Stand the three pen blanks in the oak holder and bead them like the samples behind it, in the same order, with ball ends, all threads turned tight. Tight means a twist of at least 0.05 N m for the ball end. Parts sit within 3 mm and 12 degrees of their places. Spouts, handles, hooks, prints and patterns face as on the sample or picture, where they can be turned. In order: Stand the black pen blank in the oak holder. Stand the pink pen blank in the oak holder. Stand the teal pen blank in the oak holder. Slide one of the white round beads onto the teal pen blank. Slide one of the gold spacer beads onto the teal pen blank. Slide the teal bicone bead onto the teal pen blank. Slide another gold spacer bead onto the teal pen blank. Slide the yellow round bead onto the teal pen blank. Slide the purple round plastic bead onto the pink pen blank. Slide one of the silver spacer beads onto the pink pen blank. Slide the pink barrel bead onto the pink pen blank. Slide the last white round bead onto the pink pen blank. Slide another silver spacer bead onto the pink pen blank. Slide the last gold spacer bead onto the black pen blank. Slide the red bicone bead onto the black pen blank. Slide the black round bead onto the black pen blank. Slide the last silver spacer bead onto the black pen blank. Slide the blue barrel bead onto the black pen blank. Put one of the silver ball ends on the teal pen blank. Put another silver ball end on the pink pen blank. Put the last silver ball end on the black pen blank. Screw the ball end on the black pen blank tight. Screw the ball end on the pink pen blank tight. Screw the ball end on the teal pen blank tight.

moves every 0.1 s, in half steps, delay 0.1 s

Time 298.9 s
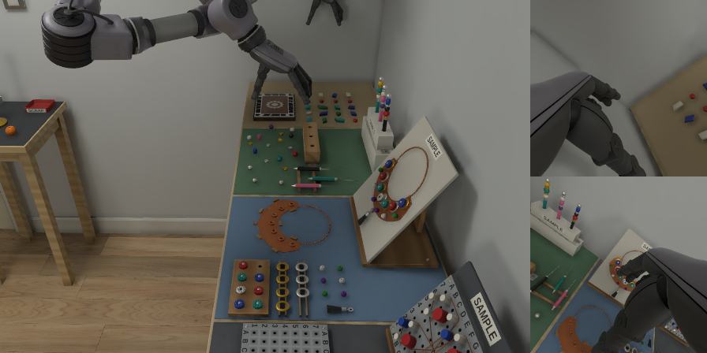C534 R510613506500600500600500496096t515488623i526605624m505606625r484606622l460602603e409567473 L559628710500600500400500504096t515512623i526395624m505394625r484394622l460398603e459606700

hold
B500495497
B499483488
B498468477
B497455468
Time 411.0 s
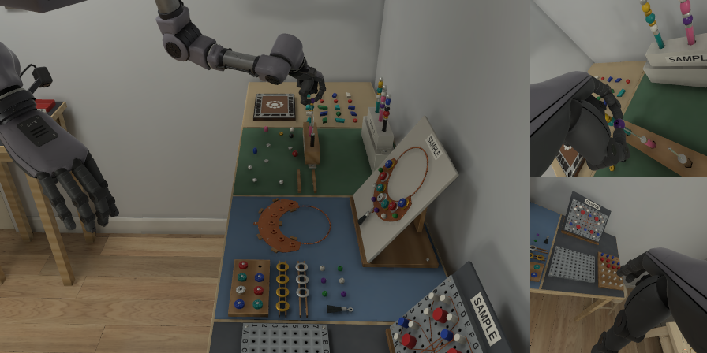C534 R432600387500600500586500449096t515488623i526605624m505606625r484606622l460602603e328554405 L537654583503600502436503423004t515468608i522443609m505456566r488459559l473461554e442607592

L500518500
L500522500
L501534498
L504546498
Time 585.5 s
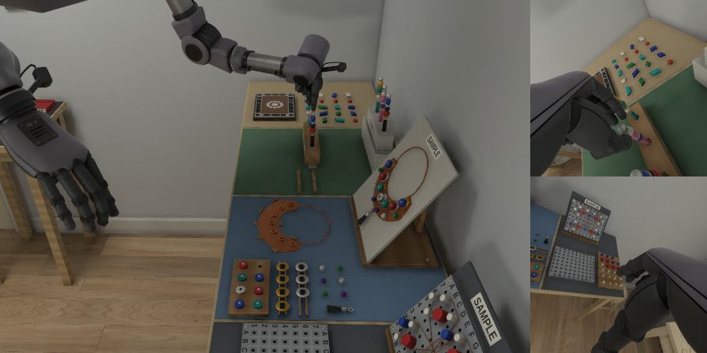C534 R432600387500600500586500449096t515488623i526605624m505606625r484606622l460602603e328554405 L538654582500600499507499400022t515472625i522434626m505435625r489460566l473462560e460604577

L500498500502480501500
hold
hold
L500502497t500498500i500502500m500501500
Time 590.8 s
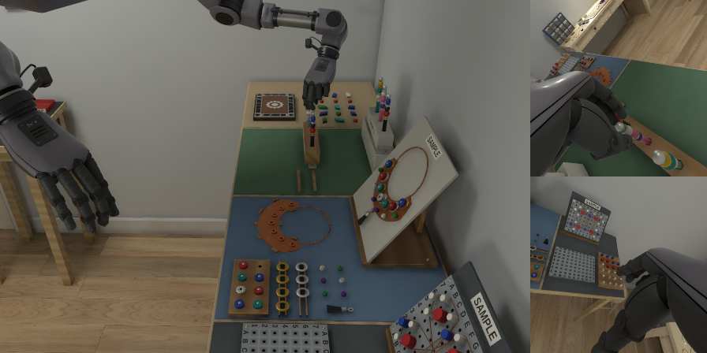C534 R432600387500600500586500449096t515488623i526605624m505606625r484606622l460602603e328554405 L537654583500600501541499591023t515472624i522434626m505435625r489460562l473461555e475586607

L498500499498394499500r500499503l500501504
L498500499498396499500
L497500497498400499500r500500501
L498500496497406497500
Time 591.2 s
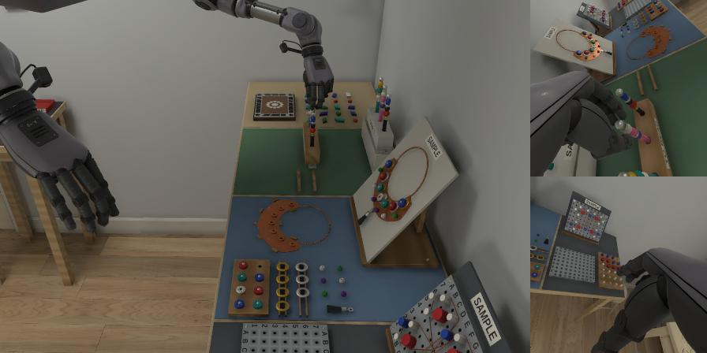C534 R432600387500600501586500449096t515488623i526605624m505606625r484606622l460602603e328554405 L537654583499600502474498597021t515471624i522435626m505435625r489460566l473463559e460581627

L498500496497412497500
L500500494498410496500
L501500496500406497500
L500500497501402498500
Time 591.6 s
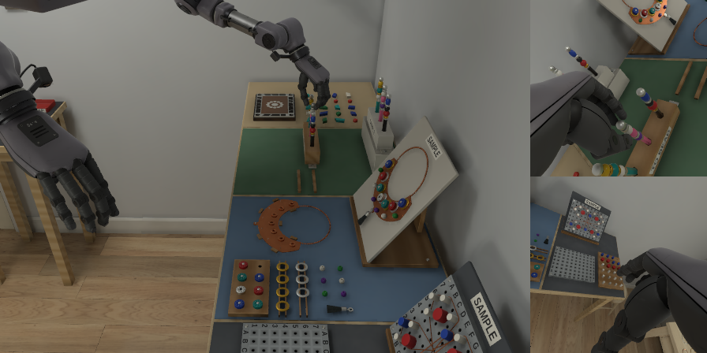C534 R432600387500600500586500449096t515488623i526605624m505606625r484606622l460602603e328554405 L537654582499600500419499559021t515471624i522435626m505435625r489460566l473463560e447585630

L503498497501396498500
L503500497501392498500
L501500498503392497500
L501500498504394498500
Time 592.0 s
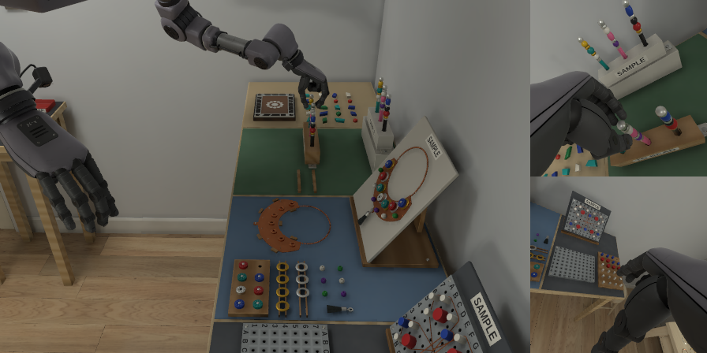C534 R432600387500600500586500449096t515488623i526605624m505606625r484606622l460602603e328554405 L537654582499600499403499476021t515471624i522435626m505435625r489460566l473463560e438599613

L501500498503394500500
L503500497502392501500
L503500500502394501500
L503498500502394501500
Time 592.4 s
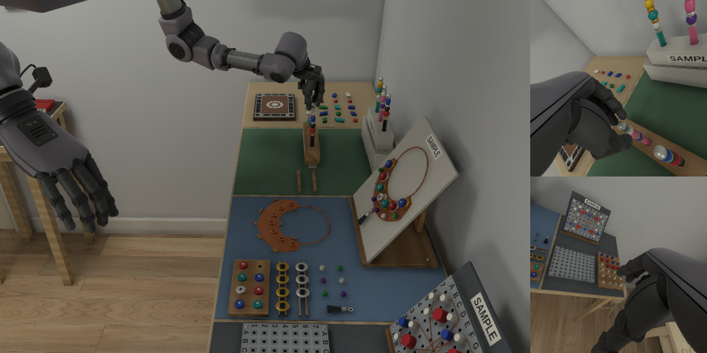C534 R432600387500600500586500449096t515488623i526605624m505606625r484606622l460602603e328554405 L537654582500600499449499414021t515471624i522435626m505435625r489460566l473463560e445607590

L501498498503396503500
L501498498503410503500
L500498500502428501500
L499498502502458501500
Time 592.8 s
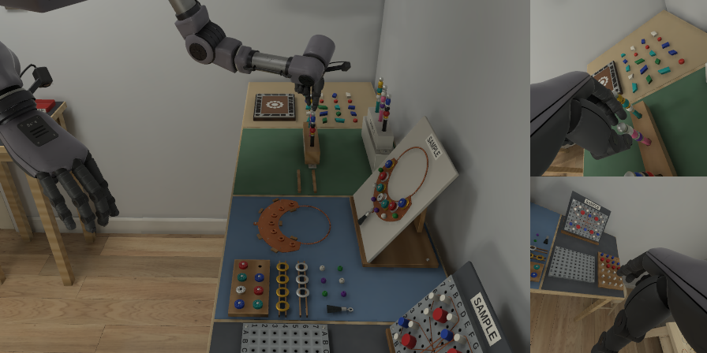C534 R432600387500600500586500449096t515488623i526605624m505606625r484606622l460602603e328554405 L538654582500600499518499402021t515471624i522435626m505435625r489460566l473463560e461604576

hold
hold
hold
L503500497t500498500i500504499m500502500
